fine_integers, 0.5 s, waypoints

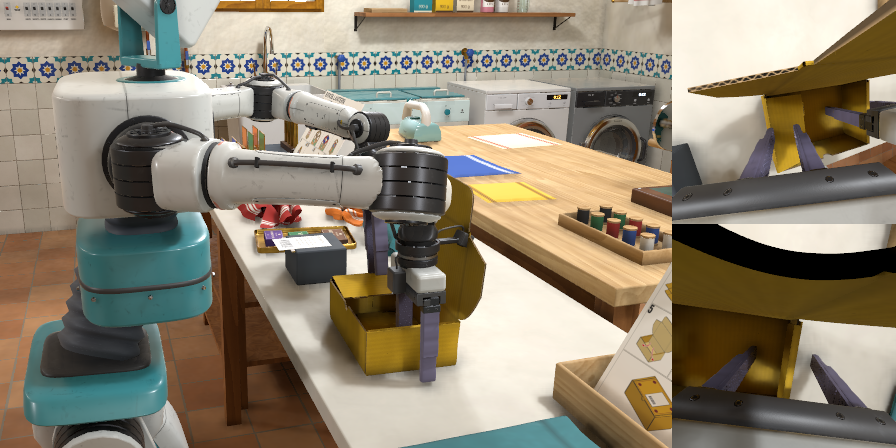R 449 -139 17, 1 -3 -100, -5 -100 3, 99. L 458 70 101, 0 -26 -97, -4 -97 26, 35. Base. Camera 0 -1149 578, 28 91 -29, 96 -29 1
44919,-13866,1653,31081,-765,151,9919,45807,7001,10057,28810,-614,42,3525,0,0,0

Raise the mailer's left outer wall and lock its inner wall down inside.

44834,-13932,985,30889,-747,-2,9990,45809,7773,5722,31377,-654,76,1822,-42,4,-4
